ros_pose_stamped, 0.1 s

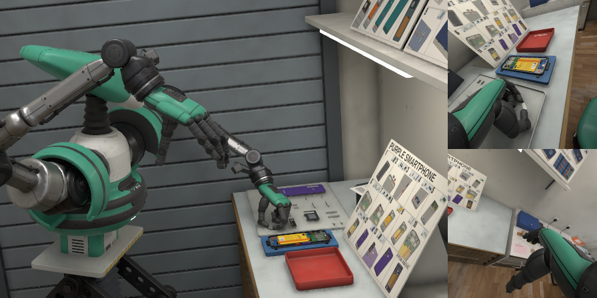R 414 -413 1301, 0 0 -100, 100 0 0, 96, tips 15 -12 123, 21 106 124, 4 106 125, -13 107 122, -28 104 102. L 381 340 850, -14 -28 -95, -89 45 0, 8, tips 18 -30 106, 18 -61 108, 7 -44 72, -10 -41 64, -21 -39 58. Base. Camera 797 -1554 1650, -26 93 -27, 96 25 -9
right_pose: {position: {x: 0.4142, y: -0.4127, z: 1.3010}, orientation: {x: -0.707, y: -0.707, z: 0.001, w: 0.001}}
right_gripper: {position: 0.0960}
right_thumb: {thumb_x: 0.0149, thumb_y: -0.0120, thumb_z: 0.1231}
right_index: {index_x: 0.0211, index_y: 0.1056, index_z: 0.1242}
right_middle: {middle_x: 0.0039, middle_y: 0.1063, middle_z: 0.1253}
right_ring: {ring_x: -0.0125, ring_y: 0.1067, ring_z: 0.1216}
right_little: {little_x: -0.0281, little_y: 0.1044, little_z: 0.1022}
left_pose: {position: {x: 0.3806, y: 0.3404, z: 0.8501}, orientation: {x: 0.518, y: -0.841, z: 0.084, w: 0.133}}
left_gripper: {position: 0.0080}
left_thumb: {thumb_x: 0.0178, thumb_y: -0.0297, thumb_z: 0.1064}
left_index: {index_x: 0.0179, index_y: -0.0614, index_z: 0.1078}
left_middle: {middle_x: 0.0067, middle_y: -0.0440, middle_z: 0.0719}
left_ring: {ring_x: -0.0097, ring_y: -0.0406, ring_z: 0.0638}
left_little: {little_x: -0.0209, little_y: -0.0391, little_z: 0.0577}
base: {forward: 0.0000, left: 0.0000, turn_left: 0.000}

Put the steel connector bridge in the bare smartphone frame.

right_pose: {position: {x: 0.4147, y: -0.4128, z: 1.3008}, orientation: {x: -0.707, y: -0.707, z: 0.001, w: 0.001}}
left_pose: {position: {x: 0.3807, y: 0.3404, z: 0.8529}, orientation: {x: 0.518, y: -0.841, z: 0.084, w: 0.133}}
left_gripper: {position: 0.0000}
left_thumb: {thumb_x: 0.0176, thumb_y: -0.0329, thumb_z: 0.1054}
left_index: {index_x: 0.0182, index_y: -0.0574, index_z: 0.1067}
left_middle: {middle_x: 0.0067, middle_y: -0.0440, middle_z: 0.0690}
left_ring: {ring_x: -0.0097, ring_y: -0.0406, ring_z: 0.0609}
left_little: {little_x: -0.0205, little_y: -0.0391, little_z: 0.0548}
